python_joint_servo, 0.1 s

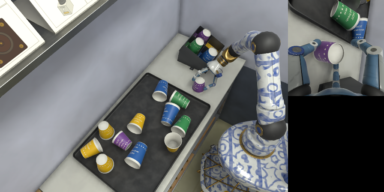R joints 65 34 -11 111 58 68 -84, 342 -322 70, 64 38 -67, 73 -58 37, 87, tips 0 -52 147, 45 26 146, -45 26 147. Torso joints 460. Base. Camera 439 492 1111, 16 -54 -83, -98 -17 -7
arm.servo_j([1.131, 0.596, -0.193, 1.937, 1.015, 1.194, -1.471])
arm.gripper.move(0.087)
arm.move_thumb(0.000, -0.052, 0.147)
arm.move_index(0.045, 0.026, 0.146)
arm.move_middle(-0.045, 0.026, 0.147)
torso.move(0.460)
base.move(0.000, 0.000, 0.000)

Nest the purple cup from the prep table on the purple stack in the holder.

arm.servo_j([0.849, 0.458, -0.305, 1.960, 0.735, 0.932, -1.115])
arm.gripper.move(0.086)
arm.move_thumb(0.000, -0.049, 0.147)
arm.move_index(0.043, 0.025, 0.146)
arm.move_middle(-0.043, 0.025, 0.147)
